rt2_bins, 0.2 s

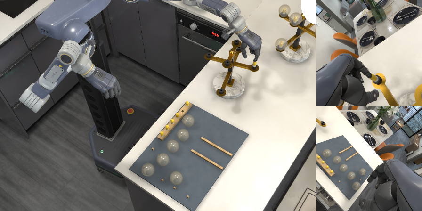R 339 -373 411, 0 0 -100, 99 15 0, 24, tips 15 20 125, 15 74 126, 6 44 75, -10 40 66, -21 40 59. L 709 181 245, 4 0 -100, -100 6 -4, 17, tips 15 -25 125, 15 -71 127, 6 -44 74, -10 -40 66, -21 -39 59. Base. Camera 1046 -1074 1614, -34 49 -80, 87 49 -8

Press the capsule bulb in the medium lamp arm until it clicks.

0 132 129 127 128 129 128 192 128 128 128 128 128 128 128 128 128 128 128 128 128 128 128 125 123 156 128 128 128 202 128 128 128 128 129 127 128 128 128 128 128 128 128 128 128 128 128 128
